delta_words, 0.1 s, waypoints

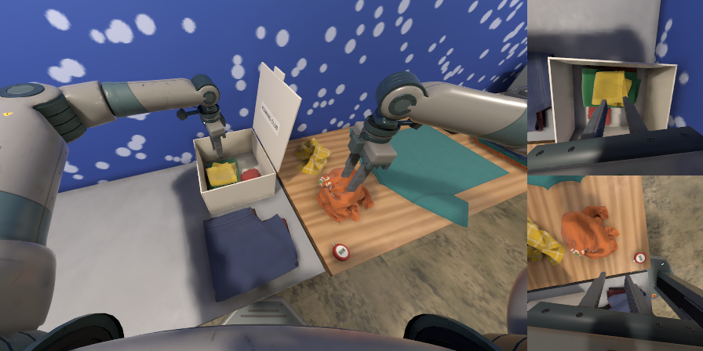R 260 414 339, 0 100 0, 0 0 -100, 44. L -190 481 555, -7 99 12, -50 -14 86, 37. Base. Head 0 49. Camera 692, 0 75 66, 100 0 0

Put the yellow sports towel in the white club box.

R right 0 tipaway 0 L left 10 down 13 away 2 ccw 12 close 3 B500500500 E501496
